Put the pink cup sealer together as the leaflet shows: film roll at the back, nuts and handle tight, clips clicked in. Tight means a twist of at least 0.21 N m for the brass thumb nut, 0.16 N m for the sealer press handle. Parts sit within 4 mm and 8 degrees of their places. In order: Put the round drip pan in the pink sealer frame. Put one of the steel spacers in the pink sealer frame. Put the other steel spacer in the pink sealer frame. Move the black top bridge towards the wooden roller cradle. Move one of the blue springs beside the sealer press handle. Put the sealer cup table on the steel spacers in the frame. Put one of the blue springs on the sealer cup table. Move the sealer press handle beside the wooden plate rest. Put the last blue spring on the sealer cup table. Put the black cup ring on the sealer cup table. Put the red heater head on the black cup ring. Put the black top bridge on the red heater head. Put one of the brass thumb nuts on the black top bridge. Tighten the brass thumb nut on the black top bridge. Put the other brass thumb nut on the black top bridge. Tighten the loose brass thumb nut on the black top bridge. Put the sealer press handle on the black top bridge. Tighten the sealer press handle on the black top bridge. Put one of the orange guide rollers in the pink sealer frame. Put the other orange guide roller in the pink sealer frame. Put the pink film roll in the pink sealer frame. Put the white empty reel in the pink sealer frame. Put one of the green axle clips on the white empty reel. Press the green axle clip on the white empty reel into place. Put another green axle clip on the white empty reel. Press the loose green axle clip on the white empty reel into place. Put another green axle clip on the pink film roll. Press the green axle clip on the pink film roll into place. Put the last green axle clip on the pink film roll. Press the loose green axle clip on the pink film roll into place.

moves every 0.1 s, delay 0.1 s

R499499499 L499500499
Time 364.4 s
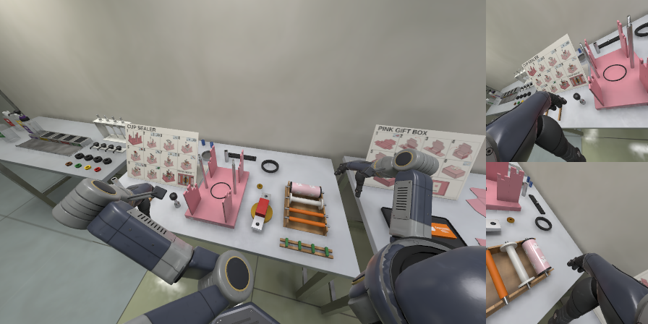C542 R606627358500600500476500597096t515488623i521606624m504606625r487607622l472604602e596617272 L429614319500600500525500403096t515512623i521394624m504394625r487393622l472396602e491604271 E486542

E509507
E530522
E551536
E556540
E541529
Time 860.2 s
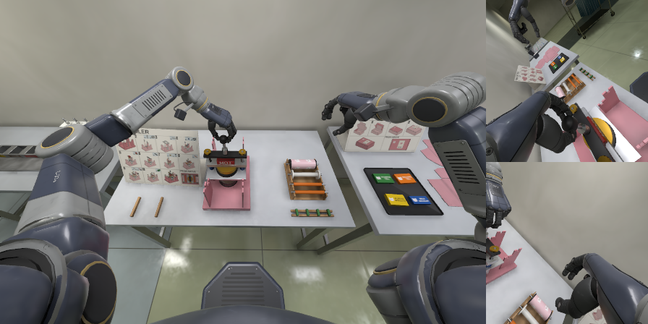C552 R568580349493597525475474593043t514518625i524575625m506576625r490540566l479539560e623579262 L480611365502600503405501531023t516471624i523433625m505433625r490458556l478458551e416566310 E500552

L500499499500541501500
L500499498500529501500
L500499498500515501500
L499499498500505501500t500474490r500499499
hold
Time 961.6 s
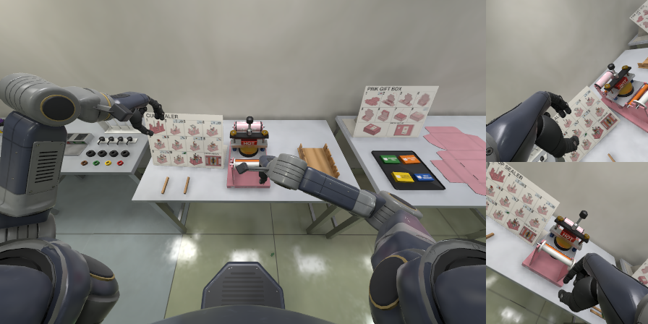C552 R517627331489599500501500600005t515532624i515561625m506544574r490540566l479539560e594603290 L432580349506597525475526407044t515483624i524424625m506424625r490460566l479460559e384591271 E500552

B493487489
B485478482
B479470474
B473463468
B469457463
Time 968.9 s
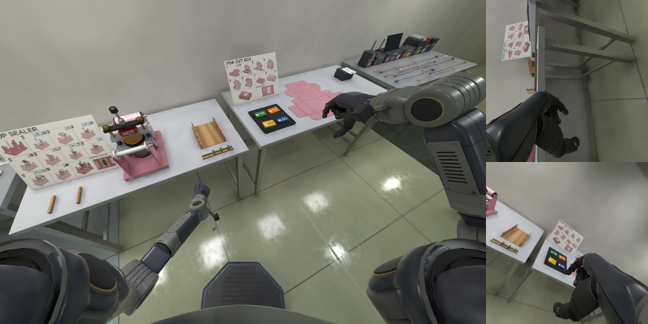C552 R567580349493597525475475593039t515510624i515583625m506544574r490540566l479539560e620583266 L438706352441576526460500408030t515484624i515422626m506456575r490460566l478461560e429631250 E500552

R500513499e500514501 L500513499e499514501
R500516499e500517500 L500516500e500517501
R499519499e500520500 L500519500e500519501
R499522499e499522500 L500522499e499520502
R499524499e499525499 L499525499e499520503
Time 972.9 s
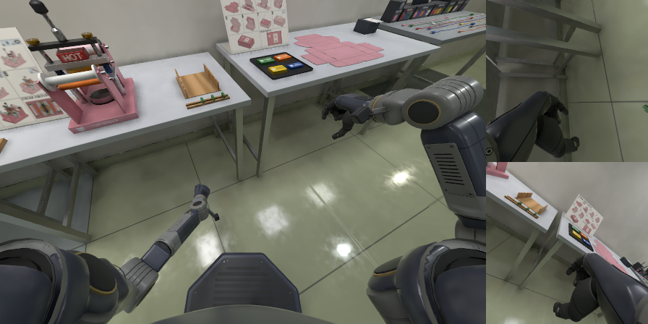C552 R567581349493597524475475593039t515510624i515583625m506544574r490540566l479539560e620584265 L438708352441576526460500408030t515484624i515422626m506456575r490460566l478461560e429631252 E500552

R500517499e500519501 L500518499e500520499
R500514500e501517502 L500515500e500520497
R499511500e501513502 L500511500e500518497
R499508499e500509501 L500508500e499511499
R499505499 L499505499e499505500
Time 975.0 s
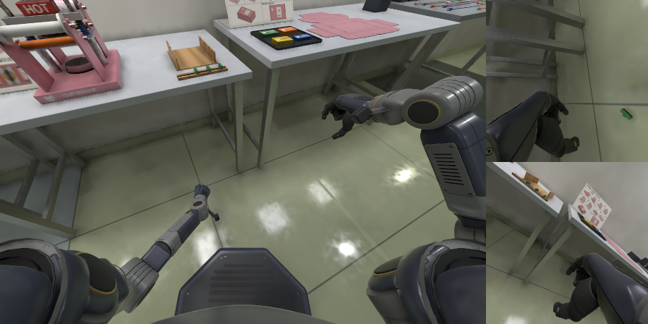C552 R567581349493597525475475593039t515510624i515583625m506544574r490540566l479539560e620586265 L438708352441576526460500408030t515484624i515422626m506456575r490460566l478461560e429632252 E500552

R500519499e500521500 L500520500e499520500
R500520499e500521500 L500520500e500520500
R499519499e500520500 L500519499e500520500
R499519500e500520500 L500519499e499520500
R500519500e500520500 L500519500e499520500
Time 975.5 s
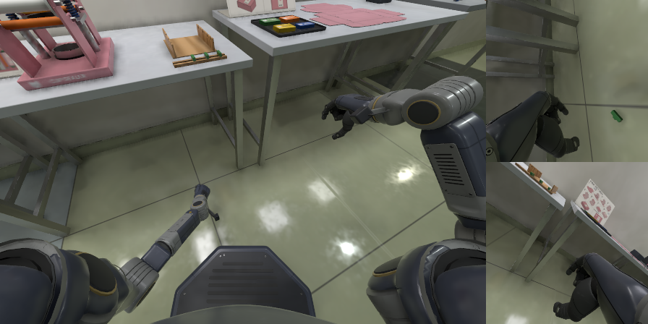C552 R567581349493597525475475593039t515510624i515583625m506544574r490540566l479539560e620586265 L438708352441576526460500408030t515484624i515422626m506456575r490460566l478461560e429632252 E500552

R500520500e500521500 L499521500e500520501
R500519499e500520500 L500519500e500520500
R499519499e500521500 L500519500e500520500
R499519499e500520500 L500519500e500520500
R499519499e500520500 L500520499e500520500
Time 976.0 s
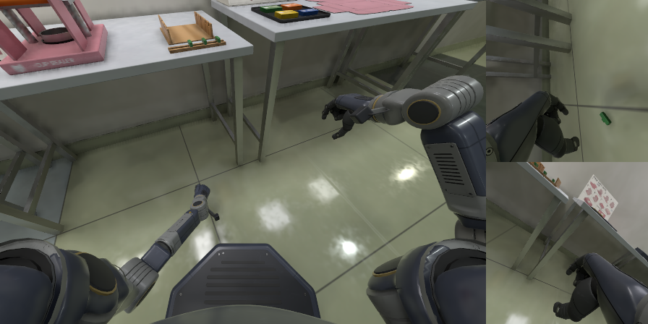C552 R567581349493597525475475593039t515510624i515583625m506544574r490540566l479539560e620585265 L438708352441576526460500408030t515484624i515422626m506456575r490460566l478461560e429632252 E500552

R500516499e501518501 L500517499e500520498
R500512500e501515502 L500513500e500520496
R500507500 L500507500e500513498
hold
hold
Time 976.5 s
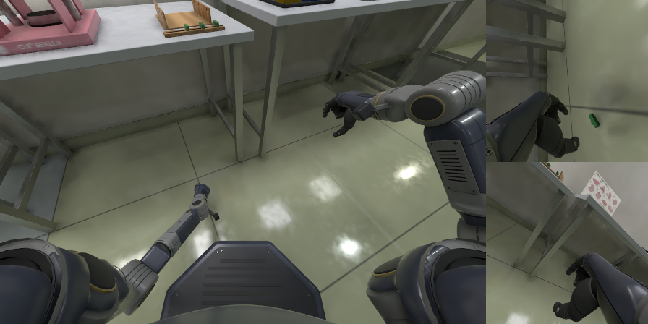C552 R567579349493597525475475593039t515510624i515583625m506544574r490540566l479539560e620583266 L438706352441576526460500408030t515484624i515422626m506456575r490460566l478461560e429631251 E500552

hold
hold
hold
L499510501
L498520501
L498523501
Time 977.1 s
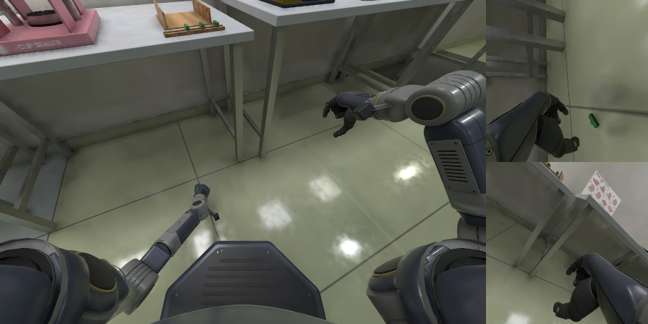C552 R567580349493597524475475593039t515510624i515583625m506544574r490540566l479539560e620583266 L438709352441576526460500408030t515484624i515422626m506456575r490460566l478461560e429631254 E500552

L499522501500500499500
L500520501
L500517500
L500515499
L499512500
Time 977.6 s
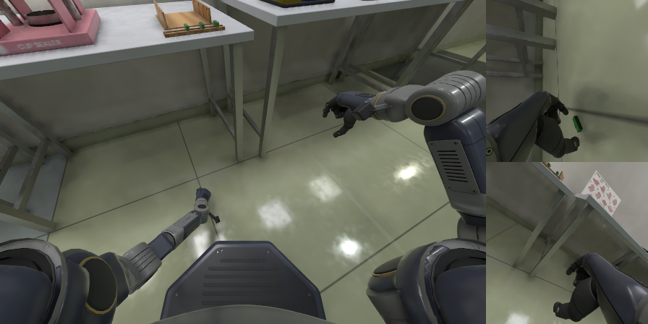C552 R567580349493597524475475593039t515510624i515583625m506544574r490540566l479539560e620583266 L437720352441577526460500408030t515484624i515422626m506456575r490460566l478461560e430629263 E500552

L499506500
L500502500
hold
hold
Lt501495500i501505500
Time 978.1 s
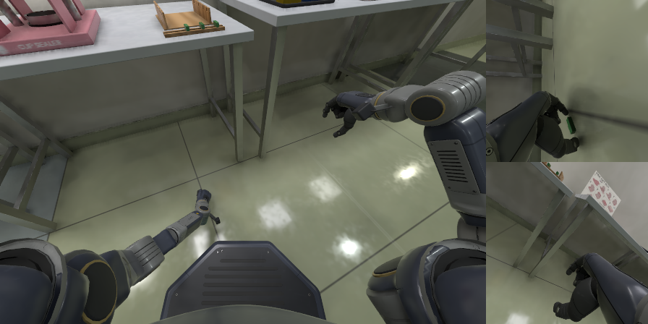C552 R567580349493597524475475593039t515510624i515583625m506544574r490540566l479539560e620583266 L437723353441577526460500408031t514485624i515422625m506456575r490460566l478461560e431629265 E500552

Lt501487500i501512500
hold
Lt501488500i501514500
Lt501496500i501508499
Lt501499499i501506498
Lt501494498i501511497m500500498r500500498l501500498
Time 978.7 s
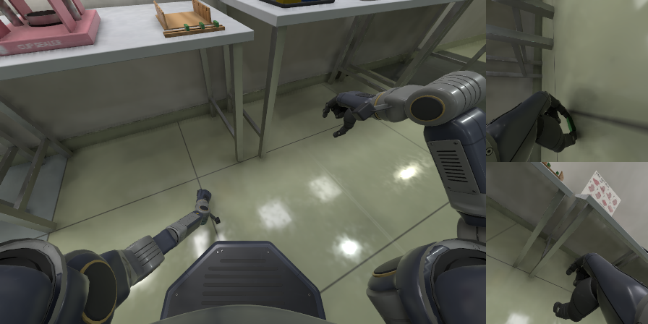C552 R567580349493597524475475593039t515510624i515583625m506544574r490540566l479539560e620583266 L437722353441577526460501408016t514474625i515430626m506456575r490460566l478461560e431629265 E500552

Lt502488497i502515496m500500497r500500497
Lt502486497i502516496m500500497r500500497l501500497
Lm500500497r500500497
Lt502486496m500500497r500500497l501500497
Lm500500497r500500497
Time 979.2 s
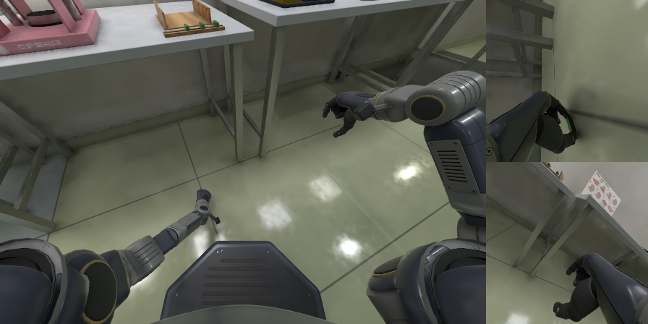C552 R567580349493597524475475593039t515510624i515583625m506544574r490540566l479539560e620583266 L437723353441577526460500408015t514474624i515432625m506456571r490460562l479461557e431629265 E500552

hold
Lm500500497r500499497l500500498
hold
L500499499
L500494499t502486497m500500497r500499498l500499498
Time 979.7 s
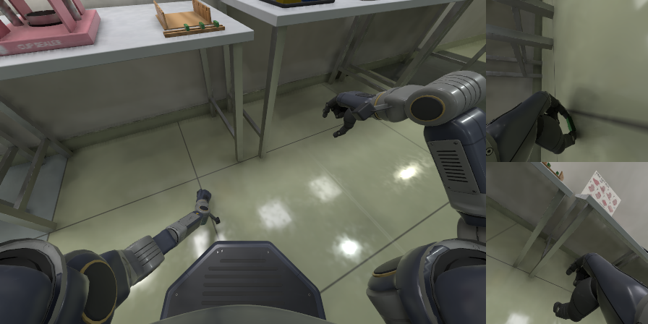C552 R567580349493597524475475593039t515510624i515583625m506544574r490540566l479539560e620583266 L437722353441577526460500408015t514474624i515432625m507456566r490459558l479461553e430629265 E500552

L500487499t501488498i502513497
L500478499t501493499i502509498m500500497
L500470500t501494499i501507499m500499499r499498499l500499500
L499466500m500499500r499499500e499504475
L499466500t501492498i501509498e500503479
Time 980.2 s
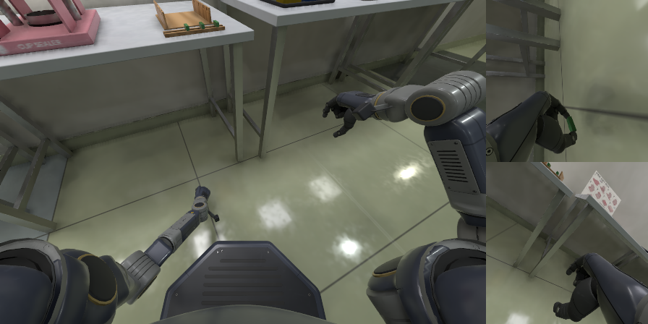C552 R567580349493597524475475593039t515510624i515583625m506544574r490540566l479539560e620583266 L437710352441577526460500408016t515475624i515432626m507455563r490458557l478459552e429631253 E500552

L500471500t501490498i502511498
L500478500t501489497i502512497r500499499l500500499
L500488500t500490498i501510498m500500499
L500496500t500493498i500507498
Lm500500501r500500501l501500501
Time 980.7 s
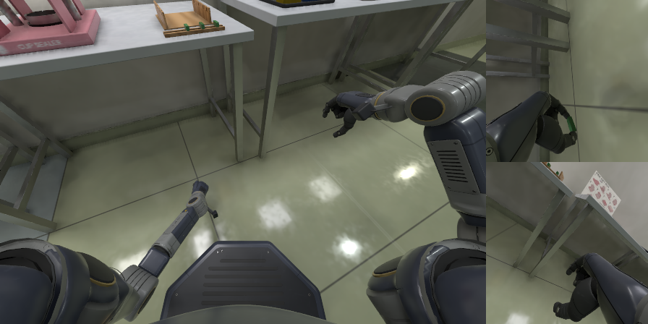C552 R567580349493597524475475593039t515510624i515583625m506544574r490540566l479539560e620583266 L437700353441577526460500408016t514474624i515432626m507455563r490457556l478459551e430632248 E500552

hold
Lt501493499r500501501
hold
R499498499 L500499500
R499496499e500497500 L500497500e500497500
R499493499e500494499 L500493499e500493500
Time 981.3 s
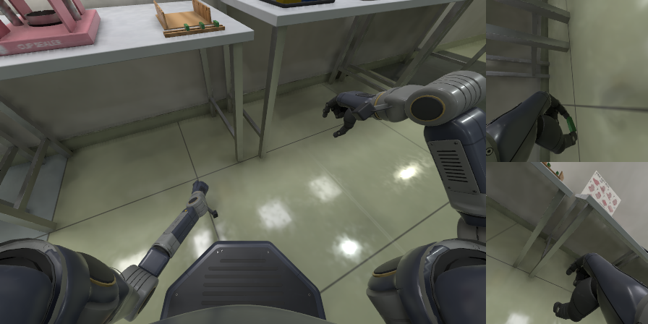C552 R567579349493597524475475593039t515510624i515583625m506544574r490540566l479539560e620582266 L437700353441577526460500408016t515475624i515432625m507455564r490458557l478459552e430632248 E500552

R500490499e500491499 L500490499e500490500
R500487500e500488500 L500487500e500487500
R500484500e500485500 L500484500e500484501
R499481499e500482500 L500481500e499481500
R500478499e500480500 L500478500e500480499
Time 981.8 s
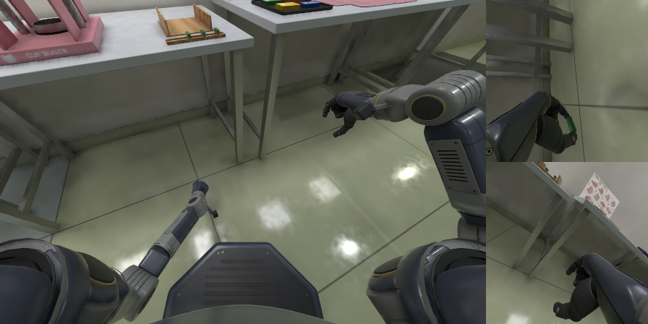C552 R567579349493597524475475593039t515510624i515583625m506544574r490540566l479539560e620582266 L437700353441577526460500408016t515475624i515432625m507455564r490458557l478459552e430631248 E500552

R500475499e500477501 L499475500e500480498
R499475500e500477502 L500476499e500480498
R499477500e500479501 L500478499e500480499
R500478499e500480500 L500478500e500480500
R500479499e500480500 L499478500e499480500
